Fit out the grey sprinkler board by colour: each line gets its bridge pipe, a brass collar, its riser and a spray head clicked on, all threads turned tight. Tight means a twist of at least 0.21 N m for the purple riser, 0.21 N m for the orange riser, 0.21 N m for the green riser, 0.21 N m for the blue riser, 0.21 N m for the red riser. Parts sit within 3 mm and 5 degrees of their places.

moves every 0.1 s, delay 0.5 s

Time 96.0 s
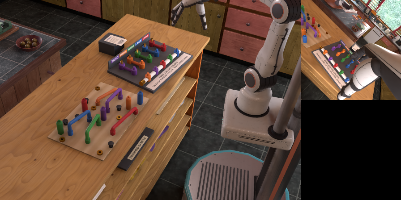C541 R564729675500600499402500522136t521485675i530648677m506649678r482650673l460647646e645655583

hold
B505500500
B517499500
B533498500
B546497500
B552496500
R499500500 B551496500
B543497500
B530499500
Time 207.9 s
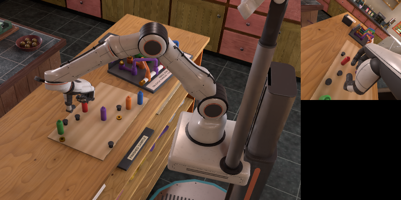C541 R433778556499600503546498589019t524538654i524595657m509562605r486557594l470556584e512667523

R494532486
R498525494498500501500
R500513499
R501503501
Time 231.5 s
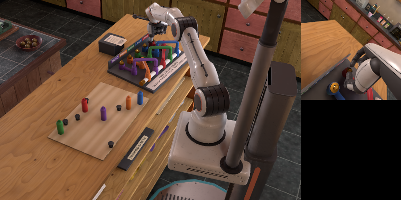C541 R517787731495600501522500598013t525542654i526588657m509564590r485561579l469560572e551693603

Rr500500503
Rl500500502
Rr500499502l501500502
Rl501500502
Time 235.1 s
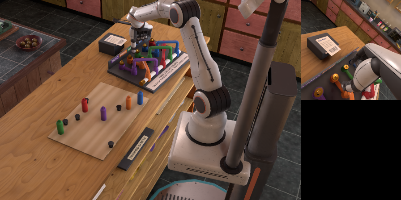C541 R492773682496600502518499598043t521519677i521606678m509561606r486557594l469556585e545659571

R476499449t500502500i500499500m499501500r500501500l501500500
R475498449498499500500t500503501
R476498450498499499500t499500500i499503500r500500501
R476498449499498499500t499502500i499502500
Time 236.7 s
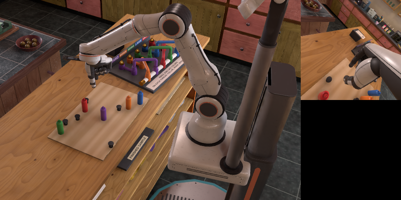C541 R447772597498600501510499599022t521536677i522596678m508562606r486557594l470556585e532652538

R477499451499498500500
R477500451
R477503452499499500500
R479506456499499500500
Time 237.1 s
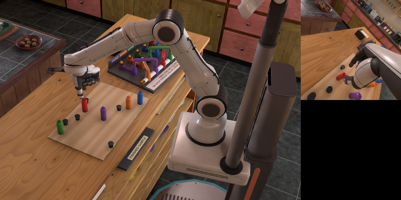C541 R435771575500600501508500600022t521536677i522596678m508562606r486557594l470556585e526656530

R485509467
R491511480499498500500
R496507493
hold
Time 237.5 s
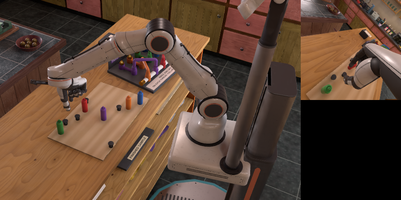C541 R424771554500600501507499600022t521536677i522596678m508562606r486557594l470556585e518661523

hold
R502499501
hold
hold
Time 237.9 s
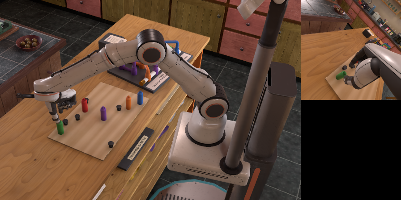C541 R418775542501600501505499600022t521536677i522596678m508562606r486557594l470556585e514666519

R501499502
R501499503
hold
hold
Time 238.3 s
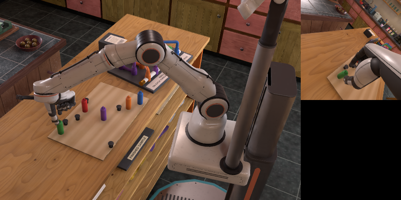C541 R417776541500600500504500600022t521536677i522596678m508562606r486557594l470556585e513666519

hold
R502505500499500500500
R502512500
R502517501
R501518501500501501500
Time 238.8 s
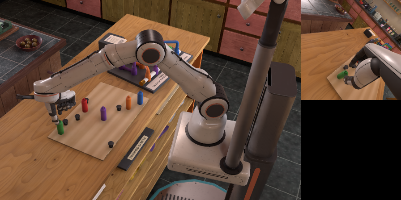C541 R417776542500600500504500600022t521536677i522596678m508562606r486557594l470556585e513666519

R501516501
R501512500
R502506500
hold
R501499501
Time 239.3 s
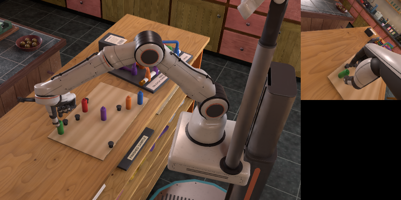C541 R418782542501600499505501600022t521536677i522596678m508562606r486557594l470556585e511669519

hold
hold
hold
Rt500505500i500496500
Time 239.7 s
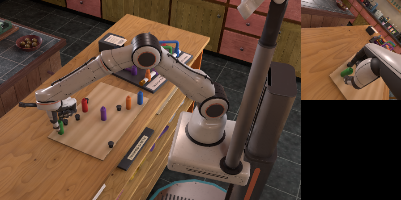C541 R418786541500600499505501600022t521536677i522596678m508562606r486557594l470556585e510670519

hold
Rt500505500i500496500
Rt500504500i500496500
Rt500504500i500496500
Rt499504500i500496500m499500500
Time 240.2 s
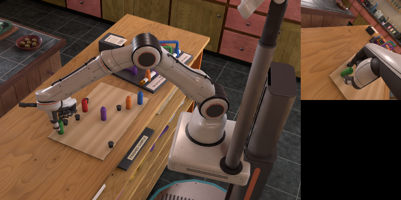C541 R418786542500600499505501600022t521537677i522596678m508562606r486557594l470556585e510670519

Rt499500500i500495500
Rt500506498i500494498m500500499r500500499l500500499
Rt502513496i502488496m501500495r500500496l500500496
Rt503520494i502484494l501500496
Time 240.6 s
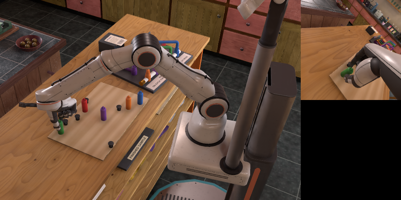C541 R418786542500600499505501600013t522543677i523591678m508562605r486557594l470556585e510670519

R501493501m501500495r500500496l501501496
R501481501t502518495i502483495m500500496r500500496l501501496
R503468504i502483495m500500496r500500496
R505458509m500500496r500501496l500501497
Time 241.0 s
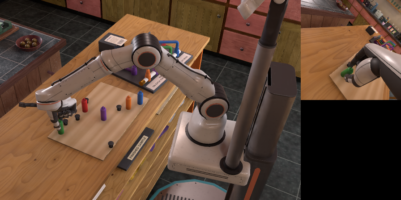C541 R418786542500600499505501600011t521543677i523589678m508562605r486557594l470556584e510670519

R509457518m500500496r500501496l500501497
R514461529m500500496r500501496l500501497
R518470539500499499500m500500496r500501496l500501497
R521479545m500500496
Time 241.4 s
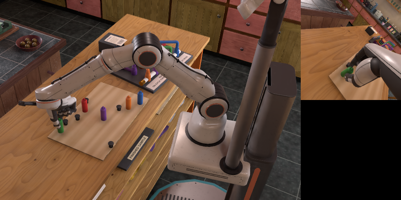C541 R418783542500600499505501600009t522545676i523588678m509563599r486557588l470557579e511669519

R523488547500499500500m500501497r499502498l500501498
R523494548
R523498548
R523500548501499500500r500502499
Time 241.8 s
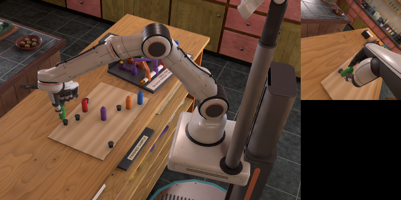C541 R422764551499600499505501600009t522545676i522588678m509563593r486558583l470558575e522658524

R523501548
R523501549
R523501548501500500500
R523501548
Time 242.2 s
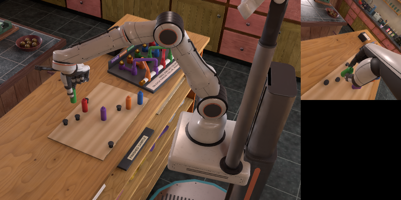C541 R432760571500600498503502600010t522545676i522588678m509564590r486560580l469559572e532652531

R523500548501499500500
R523500549
R524501548
R524501549
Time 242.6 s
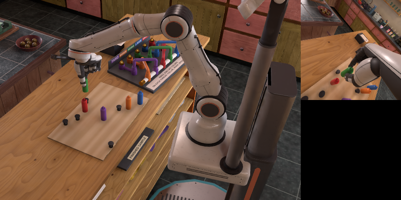C541 R443761592500600498502502600010t522545676i522588678m509564590r486561579l469559572e538649537

R523500548502499500500
R522500547
R523501548
R523501548501500500500
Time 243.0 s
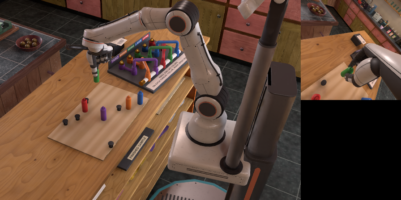C541 R453761613500600498501502600010t522545676i522588678m509564590r486561579l469559572e542648543

R523501549
R523500548501499500500
R523501548
R522501548
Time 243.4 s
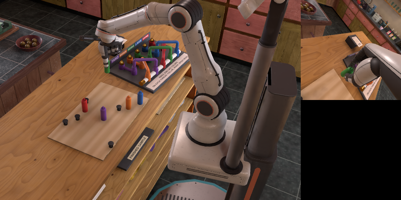C541 R464762633500600499499501600010t522545676i522588678m509564590r486561579l469559572e544649550

R522501548
R523500547502499501500
R523500548
R523501548
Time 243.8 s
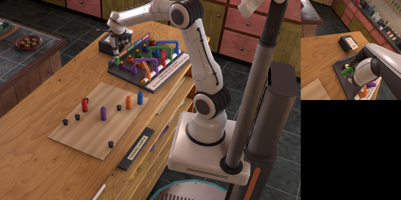C541 R473763652500600498498502600010t522545676i522588678m509564590r486561579l469559572e545651556

R522504547501500500500
R521507546
R517509537501499500500
R511511524
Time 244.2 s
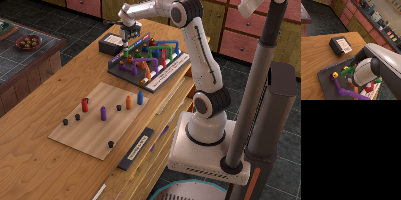C541 R483764672500600498497502600010t522545676i522588678m509564590r486561579l469559572e546655566

R505508511
R501504503
hold
R500499498
